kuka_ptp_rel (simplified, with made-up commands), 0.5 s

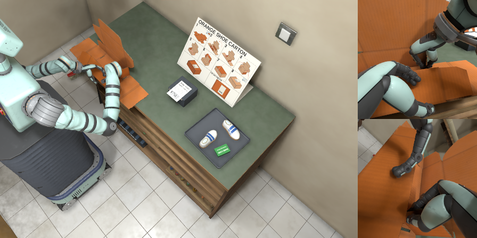R joints 36 27 -31 102 65 -82 0, 506 -78 35, 23 -8 -97, 42 91 2, 0, tips 10 24 103, 17 33 102, 4 34 103. L joints 16 10 -40 119 21 -78 94, 407 -47 56, 10 -67 -74, -99 -14 -1, 49, tips 13 -9 104, 18 -70 105, 4 -71 106. Torso joints 245. Base. Camera -51 -1024 1503, 36 31 -88, 70 -71 4

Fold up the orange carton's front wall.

R: PTP_REL {A1 -1.43, A2 -1.22, A3 -0.31, A4 -3.33, A5 -2.15, A6 3.88, A7 -3.98}
R: GRIP(0.4)
R: SET_index({index_x -0.1, index_y 0.9, index_z 0.9})
R: SET_middle({middle_x -0.5, middle_y 1.8, middle_z 1.8})
L: PTP_REL {A1 -10.20, A2 19.20, A3 5.96, A4 10.65, A5 11.54, A6 17.64, A7 -8.72}
L: GRIP(49.8)
L: SET_middle({middle_x -1.0, middle_y 0.1, middle_z 0.3})
